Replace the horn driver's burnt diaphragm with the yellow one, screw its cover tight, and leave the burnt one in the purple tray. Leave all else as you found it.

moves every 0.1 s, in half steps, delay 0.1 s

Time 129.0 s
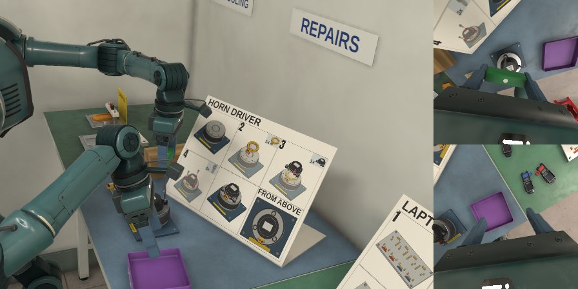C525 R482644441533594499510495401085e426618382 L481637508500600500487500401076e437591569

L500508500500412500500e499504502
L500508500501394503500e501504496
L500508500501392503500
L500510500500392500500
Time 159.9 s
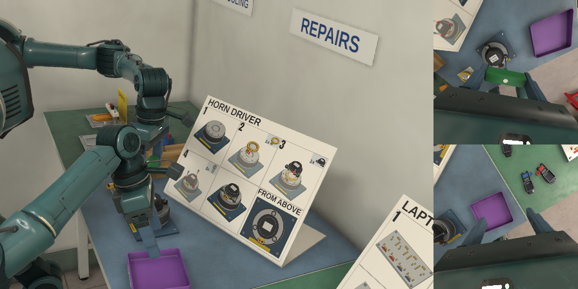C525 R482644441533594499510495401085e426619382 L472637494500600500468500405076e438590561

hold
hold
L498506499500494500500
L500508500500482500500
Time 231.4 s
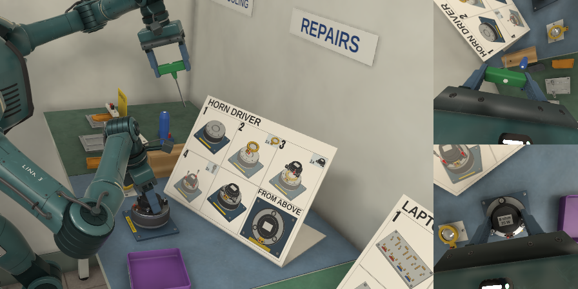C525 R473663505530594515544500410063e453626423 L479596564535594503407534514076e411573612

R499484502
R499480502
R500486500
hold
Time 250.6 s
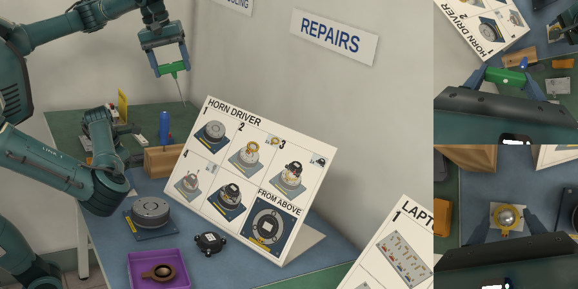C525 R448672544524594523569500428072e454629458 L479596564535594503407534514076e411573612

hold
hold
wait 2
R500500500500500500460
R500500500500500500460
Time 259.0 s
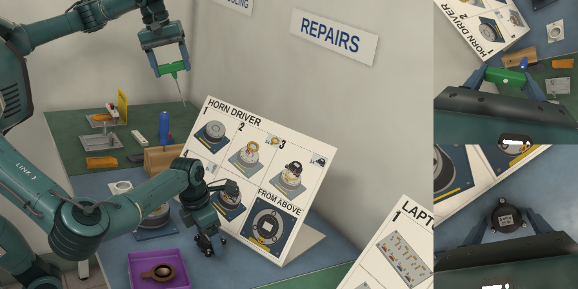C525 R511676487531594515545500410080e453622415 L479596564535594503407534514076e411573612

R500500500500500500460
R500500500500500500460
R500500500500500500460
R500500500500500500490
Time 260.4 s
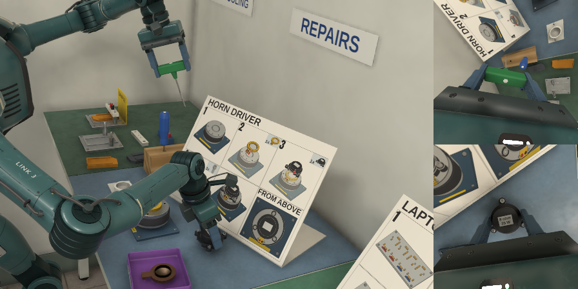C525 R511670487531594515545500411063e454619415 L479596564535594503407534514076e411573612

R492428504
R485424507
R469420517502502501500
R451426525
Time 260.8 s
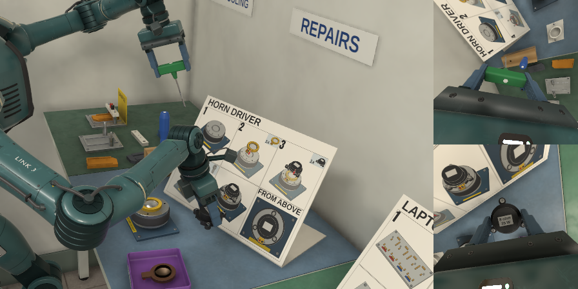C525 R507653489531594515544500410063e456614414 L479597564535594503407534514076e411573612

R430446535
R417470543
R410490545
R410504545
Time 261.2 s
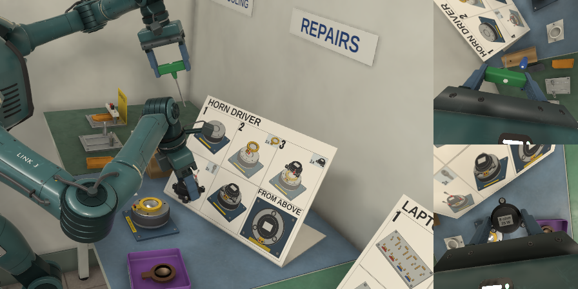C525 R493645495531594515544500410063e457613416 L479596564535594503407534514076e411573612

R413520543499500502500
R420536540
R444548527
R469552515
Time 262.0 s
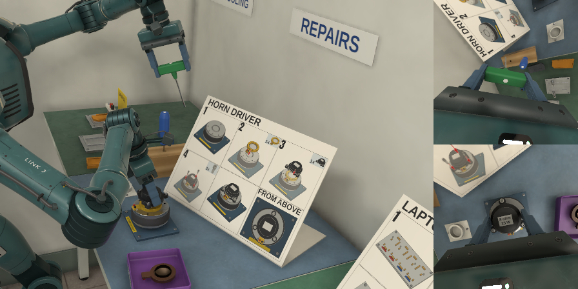C525 R473659505531594515544500410063e456621423 L479597564535594503407534514076e411573612

R500500500
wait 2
R498502499
R499506497
R501508498
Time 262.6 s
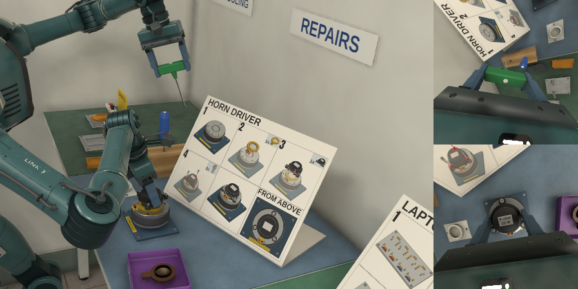C525 R473660505530594515544500410063e456621422 L479596564535594503407534514076e411573612

R500508500
hold
hold
hold
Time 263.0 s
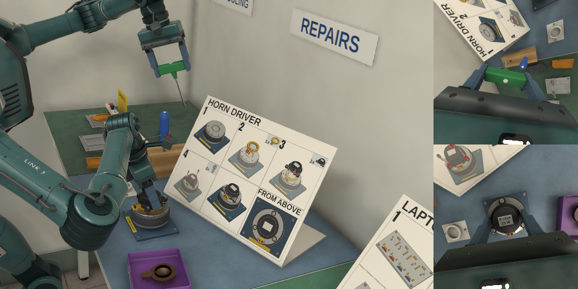C525 R473661505530594515544500410063e456622422 L479596564535594503407534514076e411573612

R500506500
R500512500
R500514500
R500512500
hold
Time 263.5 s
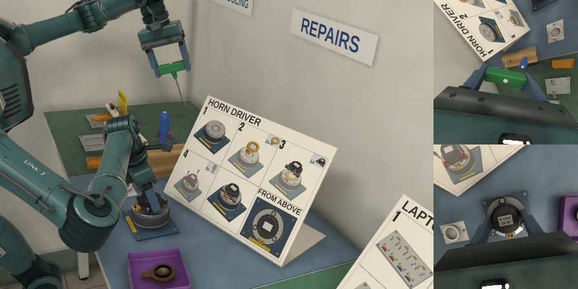C525 R473663505531594515544500410063e455623422 L479596564535594503407534514076e411573612

R498506499
hold
hold
R498506499499500502517
hold
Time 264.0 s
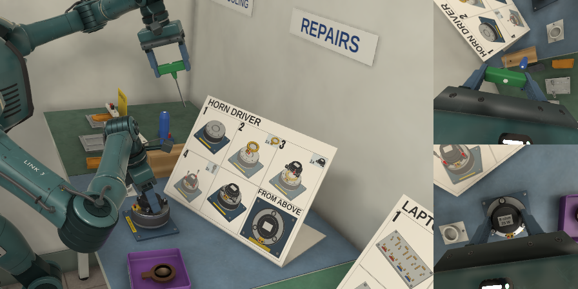C525 R473663505531594514544499410066e455623422 L479596564535594503407534514076e411573612

hold
hold
hold
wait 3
R494484498 L502512477499496504500
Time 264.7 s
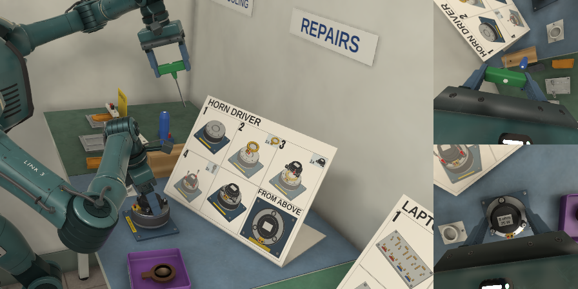C525 R473664505530594515544500410080e455623422 L479596564535594503407534514076e411573612

R490464492 L501526454497492509500
R494452475501504498500 L504538436494486511500
R501452454500508500500 L504542429493482513500
R514464431497510501500 L503544425493480513500
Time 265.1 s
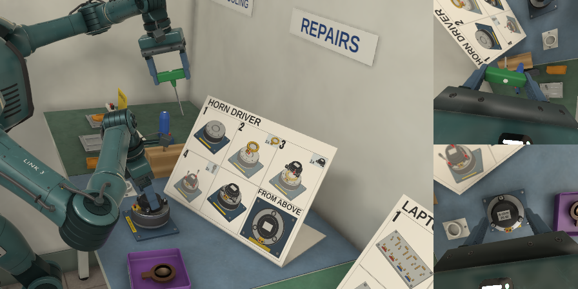C525 R471656501531594514542500409080e455620418 L479603553529596502404528506076e419575605

R528476414498514499500 L502542422493480513500
R533482408498516499500 L502544422493480513500e540508446
R533484408498516499500 L504544423495480513500
R533484408497514501500 L504544423495480513500
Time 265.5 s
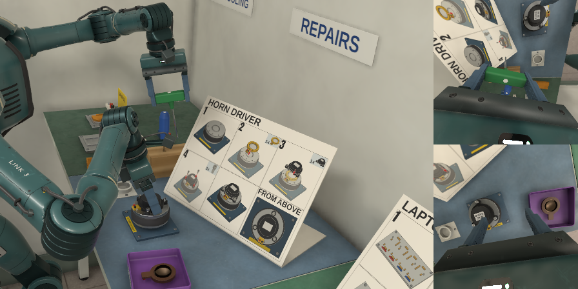C525 R477651483532594510533498406080e449614402 L480612537518598502402518490076e428577593

R533484408497514501500 L501546424495480515500
R533484408498516499500 L503546425495480513500
R533484408498516499500 L503546425495482513500
R533484408498516499500 L503546425497486514500
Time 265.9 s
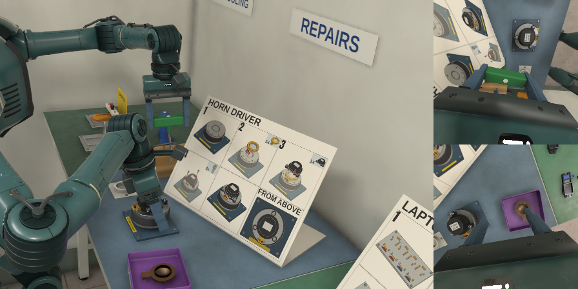C525 R483648466533594505524497403080e443609392 L480621522509600501403509476076e433581582

R532484409498514499500 L504546429498488512500
R527486423498512499500 L502538452500494506500
R521490440498510499500 L501528479499498502500
R511494468 L499514496
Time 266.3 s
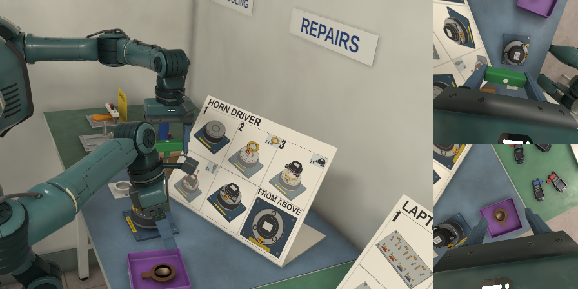C525 R490644445534594500513496401080e432602381 L481631508500600501405500468076e437586569

R503498491500502500500
L500500500
hold
R500500500
hold
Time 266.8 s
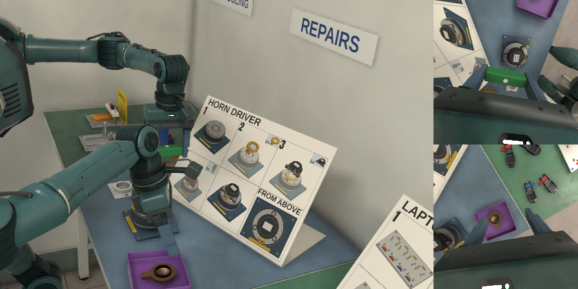C525 R491644443534594500511496401080e432601380 L481632508500600500405500468076e437587569

hold
L500502500
L500506500e500498500
L500510500e499498502
L501512503
L500512500
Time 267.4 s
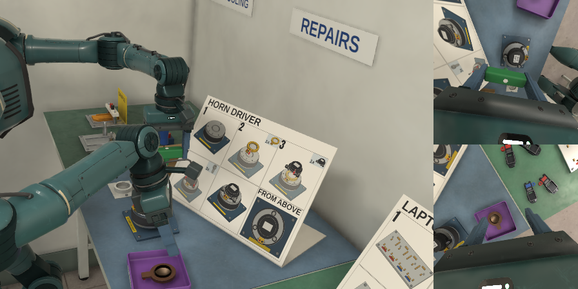C525 R491644443534594500511496401080e432601380 L481634508500600500405500468076e437587569

L500510500
L500506500
L500506500
L500506500
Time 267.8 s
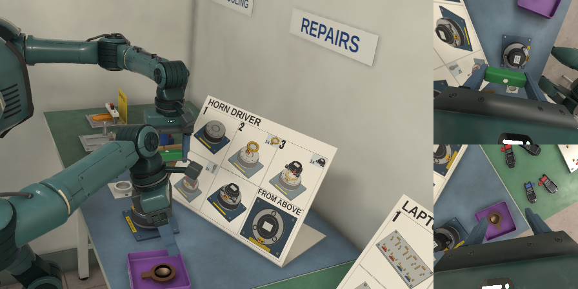C525 R491644443534594500511496401080e432601380 L481636508500600500405500468076e437588569

L500508500
hold
hold
L500504500
L500498500
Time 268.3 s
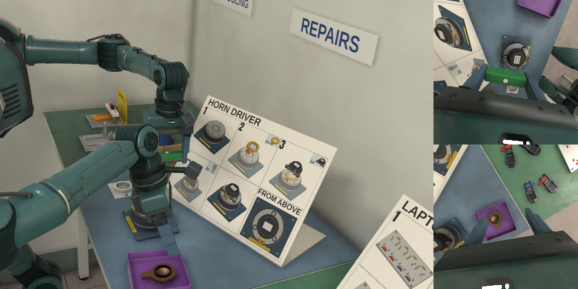C525 R491644443534594500511496401080e432602380 L481636508500600500405500468076e437588569

L499496497
L499498497
L497500497
L497500497499500502500
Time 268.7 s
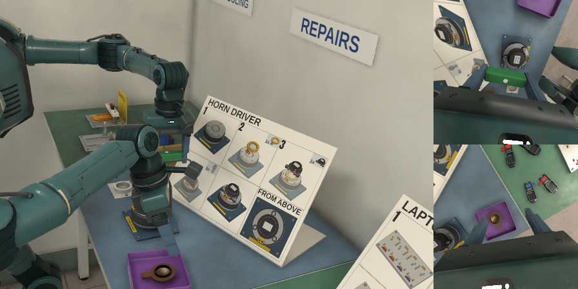C525 R491644443534594500511496401080e432602380 L481636508501600501405501468076e437588569

L499502497
L498504499
L500504500
L500504500
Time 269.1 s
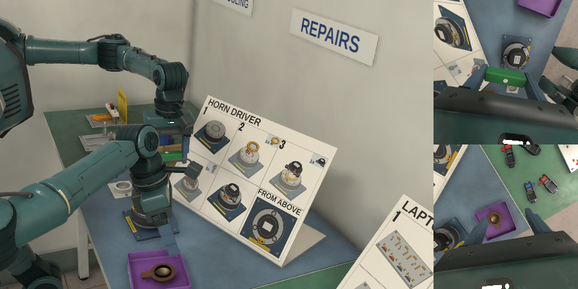C525 R491644443534594500511496401080e432601380 L481636508500600501405500468076e437588569

L500504500
L500504500
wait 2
L500508500500506500500
L500510500500520500500
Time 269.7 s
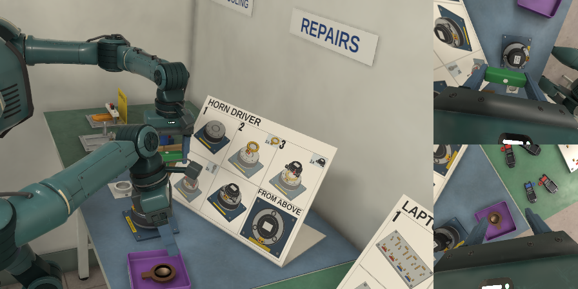C525 R491644443534594500511496401080e432601380 L481636508500600500405500469076e437588569

L500510500500552500500
L502512501499586502500
L502510501499602502500e499500502
L502510501497604501500e501498504
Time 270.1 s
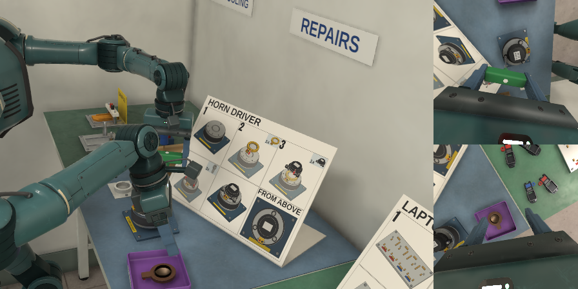C525 R491644443534594500511496401080e432601380 L481636508500600501403500523076e438588568

L502510501498606499500e501502504
L500510500500606500500e499506502
L502510501500606500500e499504502
L502510501499606502500e499504502
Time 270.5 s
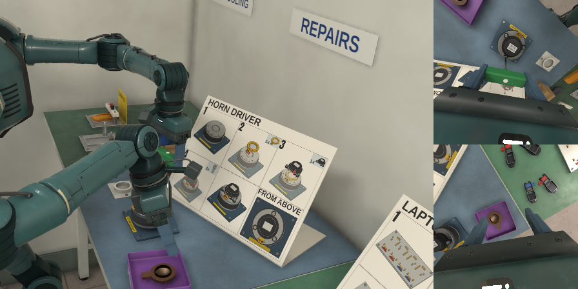C525 R491644443534594500511496401080e432601380 L481636508500600501446499584076e437588569

L502510501497606501500e501506503
L501510498498606499500e499504504
L501510498500604500500e500504500
L501510498500606500500e500504500
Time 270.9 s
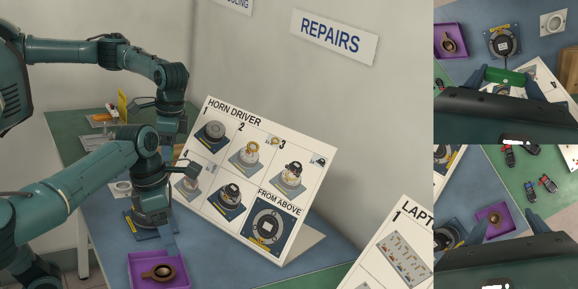C525 R491644443534594500511496401080e432601380 L481636508500600501520499598076e438587568

L501510498498606499500e501506503
L501510498497606501500e501506504
L501510498497606501500e499506502
L501510498498606499500e499504504
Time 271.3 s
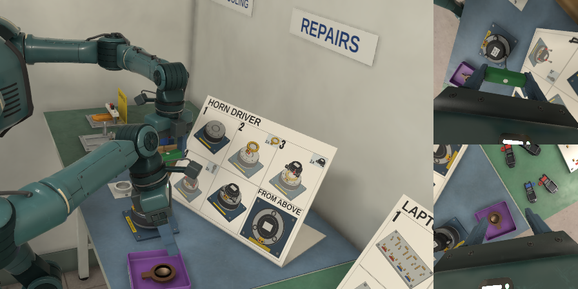C525 R491644443534594500511496401080e432601380 L481636508500600501577499563076e437587569

L501510498498606499500e498502506
L501510498497604501500
L501510498497604501500
L499510497498606499500
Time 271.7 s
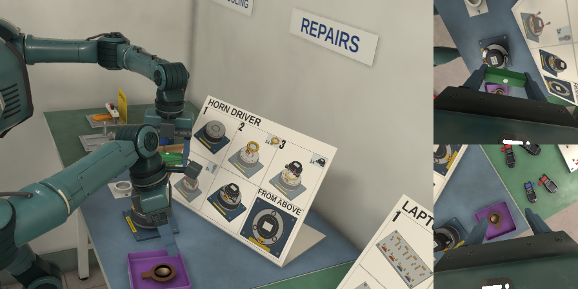C525 R491644443534594500511496401080e432602380 L481636508500600500598500482076e437587569

L498510499498606499500
L498510499497606501500e497500503
L500510500497606501500
L498510499500606500500
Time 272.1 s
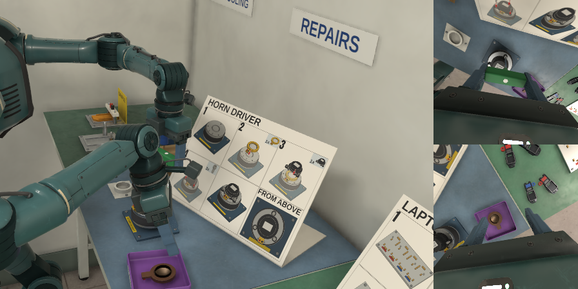C525 R491644443534594500511496401080e432601380 L481637508500600500558500418076e437587569

L498510499500606500500
L500510500499604502500
L500510500499606502500e500504500
L500510500497606501500e499500502
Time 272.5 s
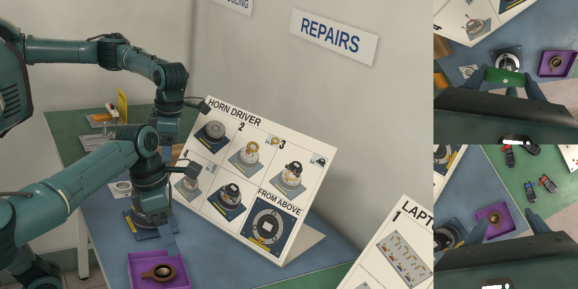C525 R491644443534594500511496401080e432601380 L481637508500600500484500401076e437587569

L499510502497606501500
L500508500499598502500
L500504500500562500500
L500498500500524500500
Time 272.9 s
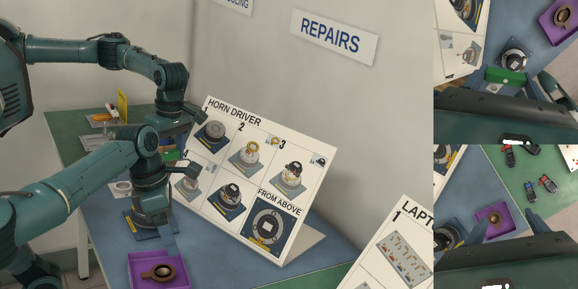C525 R491644443534594500511496401080e432601380 L481637508500600501428500431076e437587569

L500496500
L500494500499494502500
L500494500500456500500
L498496499500414500500e499494502
